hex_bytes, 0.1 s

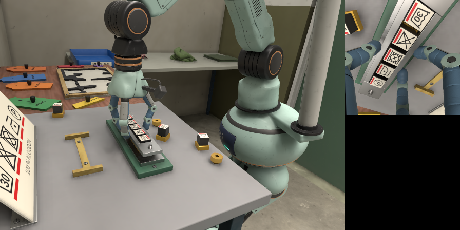R -86 272 533, 2 100 2, -88 3 -47, 48, tips 0 -43 148, 23 14 147, -23 13 147. Base. Camera 323, 3 39 92, 100 -8 0

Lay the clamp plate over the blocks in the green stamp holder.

800800821800800800C43800800800800800800800800800800800800
